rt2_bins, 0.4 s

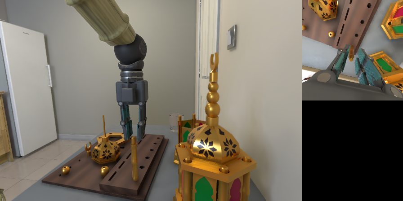R 709 -233 173, 0 0 -100, 90 -43 0, 26. Base. Camera 638 -674 334, 27 95 -16, 96 -28 -3

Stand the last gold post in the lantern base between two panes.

0 128 129 120 128 128 128 196 128 128 128
